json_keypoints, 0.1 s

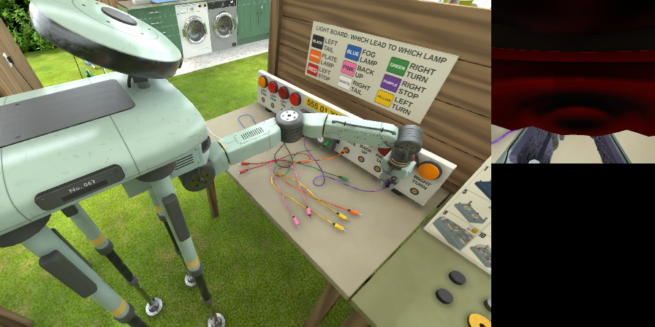R 835 -369 888, 27 0 -96, 1 -100 0, 13. Base. Camera 44 -544 1559, 43 60 -68, 81 -59 -1
{"arm": {"points": [802.9, -369.3, 1003.9, 834.6, -352.8, 888.2, 834.9, -385.5, 888.2]}, "base": [0.0, 0.0, 0.000]}

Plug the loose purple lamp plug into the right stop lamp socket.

{"arm": {"points": [808.0, -369.5, 1004.0, 841.8, -359.1, 888.8, 842.0, -379.1, 888.8]}}
